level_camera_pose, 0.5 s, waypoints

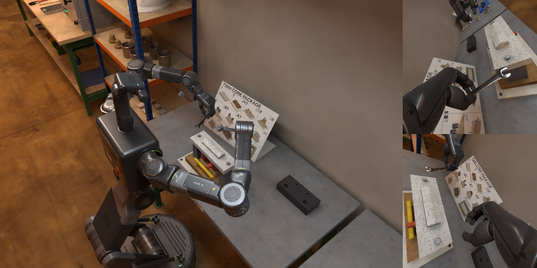R 171 1050 1032, 0 100 1, 19 -1 98, 24, tips 15 27 125, 24 66 125, 6 66 125, -10 40 66, -21 39 59. L 28 1115 1318, 8 100 1, -83 6 56, 7, tips 16 -35 124, 24 -58 126, 6 -57 125, -10 -43 56, -22 -42 51. Base. Camera 2185, 0 69 72, 100 0 0
R543763508500600501519499598024t500500500i500500500m500500500r500500500l500500500 L507779580508600501417506556007t500500500i500500500m500500500r500500500l500500500 B500500500

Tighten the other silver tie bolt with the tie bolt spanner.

R543763508500600501519499598023i502499500r500500499l501500499 L506778577507600499407507536000t503478491i498511496m500510495r500501500
